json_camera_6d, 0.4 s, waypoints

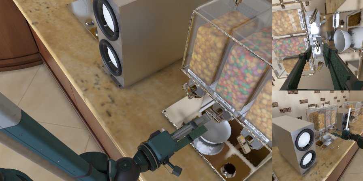R 220 114 872, 82 -42 37, -11 53 84, 49. Camera 954, 0 -62 -79
{"arm": {"position": [0.220, 0.114, 0.872], "rotation": [0.554, 0.737, -0.386, -0.112, 0.525, 0.843], "gripper": 0.049}}

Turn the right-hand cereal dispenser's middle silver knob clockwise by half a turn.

{"arm": {"position": [0.222, 0.112, 0.874], "rotation": [0.556, 0.738, -0.384, -0.109, 0.522, 0.846], "gripper": 0.049}}
